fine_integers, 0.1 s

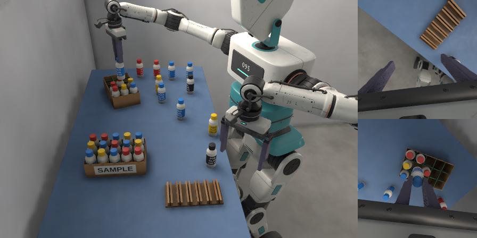R 517 -520 240, 0 0 -100, 14 -99 0, 26. L 361 300 214, 0 0 -100, 42 -91 0, 128. Base. Camera 872 880 919, -35 -72 -60, -90 44 0
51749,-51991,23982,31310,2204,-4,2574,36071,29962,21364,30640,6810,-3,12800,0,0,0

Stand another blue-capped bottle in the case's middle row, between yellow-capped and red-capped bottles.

51749,-51992,23282,31314,2180,-5,0,36069,29969,21359,30640,6811,-6,12800,-4,4,2
